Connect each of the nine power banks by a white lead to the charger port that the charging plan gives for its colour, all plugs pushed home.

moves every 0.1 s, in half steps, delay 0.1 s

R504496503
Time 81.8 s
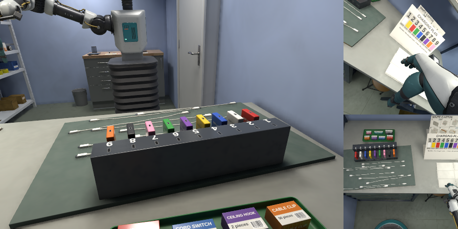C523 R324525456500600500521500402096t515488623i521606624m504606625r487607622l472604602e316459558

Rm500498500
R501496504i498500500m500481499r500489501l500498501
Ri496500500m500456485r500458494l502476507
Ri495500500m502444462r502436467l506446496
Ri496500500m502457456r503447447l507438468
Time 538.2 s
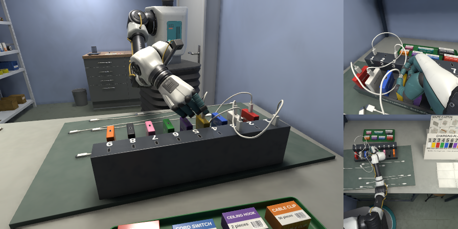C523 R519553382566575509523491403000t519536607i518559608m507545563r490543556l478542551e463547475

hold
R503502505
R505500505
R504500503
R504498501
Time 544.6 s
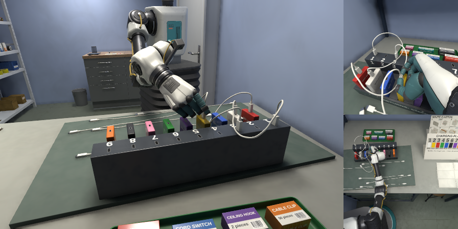C523 R519553382566575509523491403000t517537606i518559608m507545563r490543556l478542551e464547475

R498500500
R497500495
hold
R496498497
R500500502
R499500504
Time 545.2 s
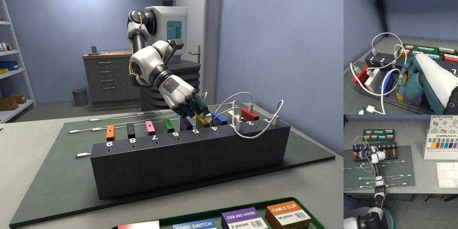C523 R518553381566575509523492403000t518537606i518559608m507545563r490543556l478542551e463546474

R501502504
R500502502
R502504502
R500504500
R498502500
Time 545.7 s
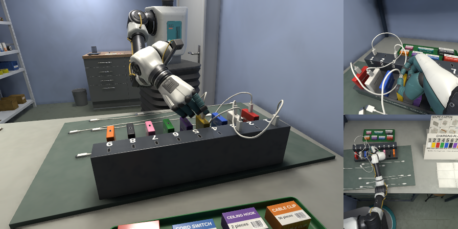C523 R518553381566575509523491403000t517537606i518559608m507545563r490543556l478542551e463547475

R496500499
hold
R498498500
hold
R498498502
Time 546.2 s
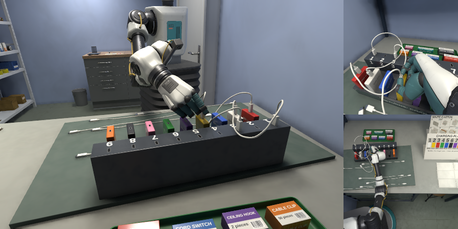C523 R518553381566575509523492403000t517537606i518559608m507545563r490543556l478542551e463546474

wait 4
R500500502
R500502502
R502504502
hold
R502506502
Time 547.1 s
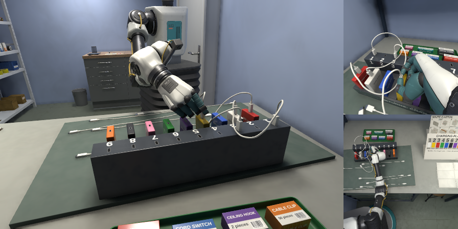C523 R518553381566574509523491403000t517537606i518559608m507545563r490543556l478542551e463547475

hold
hold
hold
R500508502
R499510504
hold
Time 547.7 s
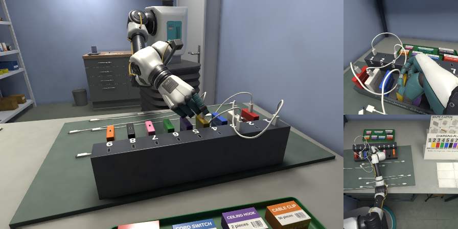C523 R518553381566574509523491403000t517537606i518559608m507545563r490543556l478542551e463547475

R501510504
R501512504
hold
hold
hold
